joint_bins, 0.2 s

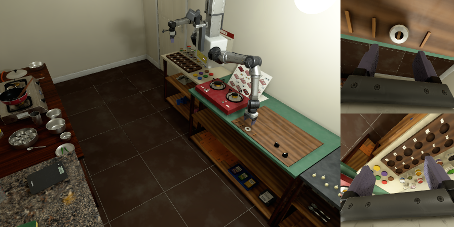R joints 69 124 -63 132 104 -88 28, 199 -529 1138, 0 0 -100, -29 -96 0, 94. L joints 34 114 -110 85 -34 30 -54, 13 764 888, 0 0 -100, -24 97 0, 66. Torso joints 374. Base. Camera 1141 1904 2165, -27 -73 -63, -93 36 -1

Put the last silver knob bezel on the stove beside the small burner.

128 128 128 128 128 128 128 255 142 113 107 115 139 122 118 179 128 128 128 128
